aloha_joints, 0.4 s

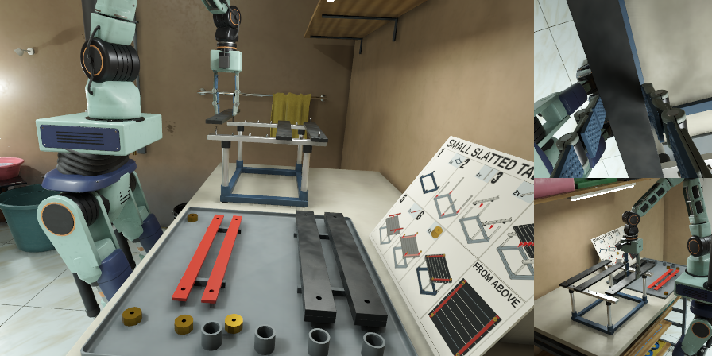R joints 24 13 71 125 -15 51 -33, 296 233 269, 0 0 -100, 100 -2 0, 46. Torso joints 418. Base. Camera 474 -890 362, -2 96 -28, 100 4 5
[0.424, 0.221, 1.244, 2.189, -0.267, 0.897, -0.570, 0.33, 0.418, 0.000, 0.000, 0.000]

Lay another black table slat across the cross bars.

[0.405, 0.229, 1.229, 2.197, -0.287, 0.883, -0.551, 0.26, 0.418, 0.000, 0.000, 0.000]
